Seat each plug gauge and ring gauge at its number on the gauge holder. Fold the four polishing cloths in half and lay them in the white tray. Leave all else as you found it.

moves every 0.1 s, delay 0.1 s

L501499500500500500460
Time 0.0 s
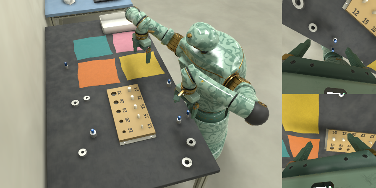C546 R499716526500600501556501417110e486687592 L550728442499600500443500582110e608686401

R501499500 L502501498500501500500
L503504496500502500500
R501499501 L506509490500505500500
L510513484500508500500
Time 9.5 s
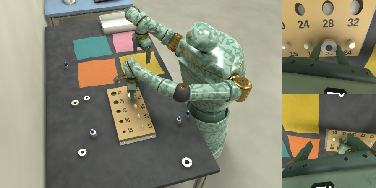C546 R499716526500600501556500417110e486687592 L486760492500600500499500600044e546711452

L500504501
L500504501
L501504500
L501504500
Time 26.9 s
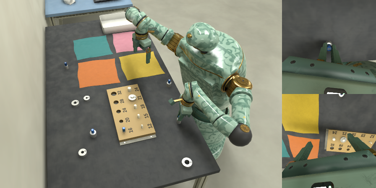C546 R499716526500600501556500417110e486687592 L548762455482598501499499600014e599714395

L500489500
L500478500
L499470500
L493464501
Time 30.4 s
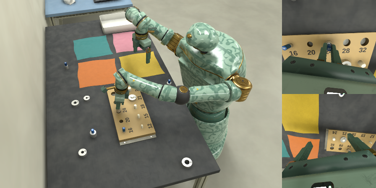C546 R499716526500600501556500417110e486687592 L467755469483599500499499600014e545714451

L501504501
L501505501
L501505500
L501504500
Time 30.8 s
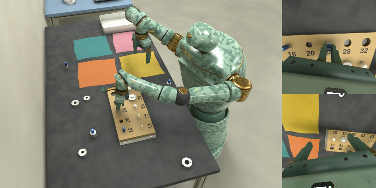C546 R499716526500600501556500417110e486687592 L467758469483599500499500600014e545715450

L501504500
L500504501
L500504501
L501504501
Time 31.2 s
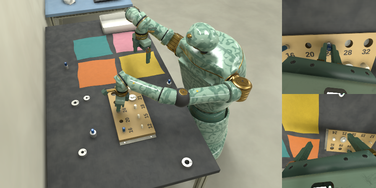C546 R499716526500600501556500417110e486687592 L467760469483599500499499600014e546716450

L501503500
hold
L500499500500500500500
hold
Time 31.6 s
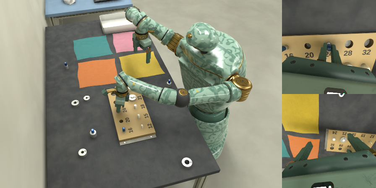C546 R499716526500600501556500417110e486687592 L467761469482598500499499600014e546717449

L501499500
hold
hold
hold
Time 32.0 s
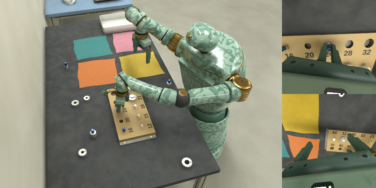C546 R499716526500600501556500417110e486687592 L467761469482598500499500600014e546717449

L501500500500500500540
L501500500500500500540
L501499500500500500540
L500499500500500500516
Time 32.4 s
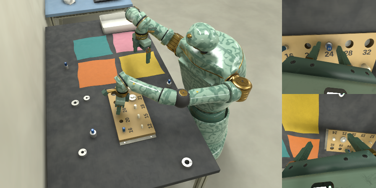C546 R499716526500600501556500417110e486687592 L467761469483598500499499600054e546717449

hold
hold
L501499501
L501496501
L501491500
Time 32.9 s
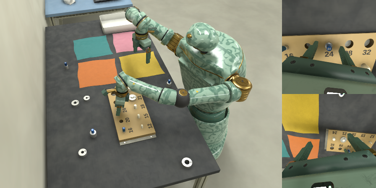C546 R499716526500600501556500417110e486687592 L467761469483598500499499600066e546717449

L502481498
L506472496
L515474488
L527482477
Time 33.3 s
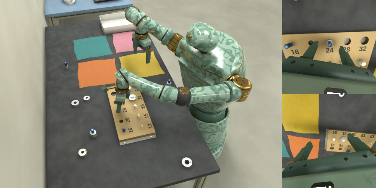C546 R499716526500600501556500417110e486687592 L469752468482598500499499600066e546713448

L534492470500499501500
L537497468
L538499469500499500500
L538500469500499500500
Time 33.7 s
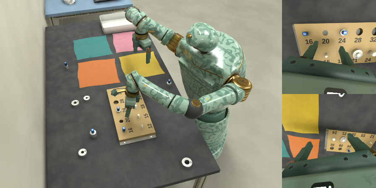C546 R499716526500600501556500417110e486687592 L482749455480598500498500600066e555712428

L537500469500499500500
L538500469500499500500
L537499469500498500500
L538500469
